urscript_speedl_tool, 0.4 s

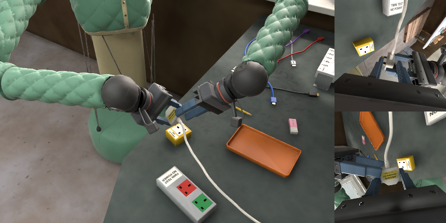R 1 632 644, 60 71 37, -62 71 -35, 49. L 32 619 630, -78 63 6, -60 -71 -36, 36. Camera 769, -2 69 72, 100 3 0

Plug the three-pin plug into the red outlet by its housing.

speedl(in_tool([0.030, 0.009, -0.009, -0.06, 0.05, 0.13]), a=5) # right
rq_move(164) # right
speedl(in_tool([-0.008, -0.022, -0.118, 0.16, 0.23, 0.01]), a=5) # left
rq_move(172) # left
